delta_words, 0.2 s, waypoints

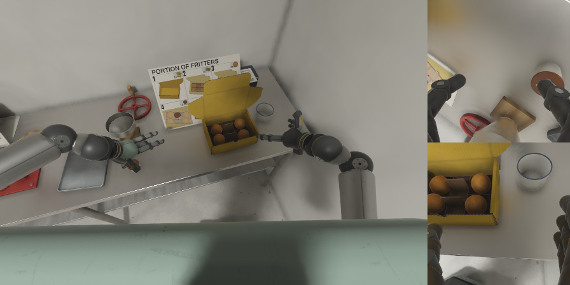R 251 616 416, -31 65 70, 93 5 37, 126, tips 0 -76 145, 23 74 147, 0 74 147, -23 74 147. L -290 673 337, 22 91 35, -73 39 -57, 82, tips 0 54 145, 23 -102 129, 0 -45 147, -23 -103 129. Base. Camera 1615, 0 86 51, 100 0 0

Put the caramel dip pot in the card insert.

R right 0 tipaway 0t500500500 L left 41 down 10 near 19 tipaway 3 cw 7 tipleft 9 close 9t500492500i500500500m500502500r500500500 B500500500
